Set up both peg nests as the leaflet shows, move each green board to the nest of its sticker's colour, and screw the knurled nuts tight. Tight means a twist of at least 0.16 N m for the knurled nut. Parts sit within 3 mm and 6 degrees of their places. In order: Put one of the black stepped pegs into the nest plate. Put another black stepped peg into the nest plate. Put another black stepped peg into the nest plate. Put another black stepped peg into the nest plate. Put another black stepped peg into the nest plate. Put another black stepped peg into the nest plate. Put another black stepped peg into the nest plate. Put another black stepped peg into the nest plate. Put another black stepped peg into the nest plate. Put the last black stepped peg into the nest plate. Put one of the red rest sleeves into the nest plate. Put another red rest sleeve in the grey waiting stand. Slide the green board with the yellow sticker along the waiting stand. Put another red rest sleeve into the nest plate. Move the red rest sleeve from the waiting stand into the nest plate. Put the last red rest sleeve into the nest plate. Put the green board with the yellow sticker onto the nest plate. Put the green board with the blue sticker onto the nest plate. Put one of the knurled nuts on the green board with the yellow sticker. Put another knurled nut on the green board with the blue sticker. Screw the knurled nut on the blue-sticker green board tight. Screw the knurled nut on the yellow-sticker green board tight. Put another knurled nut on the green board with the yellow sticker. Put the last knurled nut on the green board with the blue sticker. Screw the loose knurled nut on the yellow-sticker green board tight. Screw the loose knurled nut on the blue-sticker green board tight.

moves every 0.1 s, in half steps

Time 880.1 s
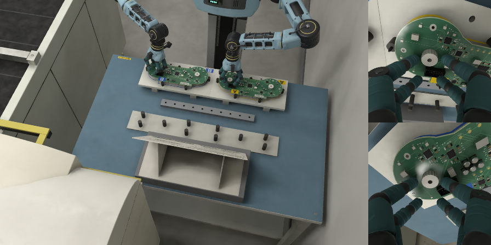C559 R453860542484597485570500428032t518475631i519524630m481520630r481480630e415797610 L544860521500597477600500501031t519524631i519477631m481480631r481520630e617786524

Rt500498501i500506501m500503501r500497501 L503498501500492500500r500503501
Rt500501500i500499500m500498500r500502500 Lt500499500m500498500
Rt500508498i500489497m500489497r500512497
Rt500514495i500479493m500480492r500521492 L501500502t500495500i500505500m500505500r500496500
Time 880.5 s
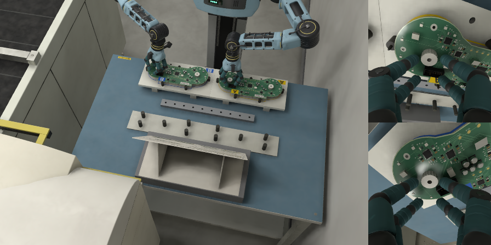C559 R453860541484597484570500428024t518479630i519519629m481516629r481485629e415797610 L544860521501597478600500503029t519523631i519477631m481478631r481522631e617786524

Rt500514495i500479492m500481492r500519492 L501502502t500495500m500505500
Rt500496502i500506502m500511503r500489503 L501506502t500495500i500505500m500505500r500496500
Rt500494503i500508503 L501504502t500495500i500505500m500505500r500496500
Rt500494503i500509503 Lt500499500i500500499m500504500r500496500
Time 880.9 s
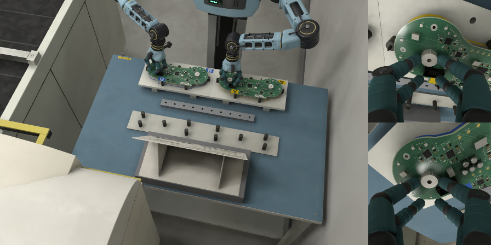C559 R453860542484597484570500428028t518478631i519522631m481518630r481482630e415797610 L544860521501597478600500503021t519518632i519481632m481484631r481517631e617787524

R501500502t500497501i500505502 L501502502t500498499i500503499m500501499r500499499
Rt500499500i500501500 L501500502t500489495i500517493m500514494r500486494
Lt500480491i500530486m500526486r500474487
Rt500501500 Lt500476488i500536480m500530481r500470482
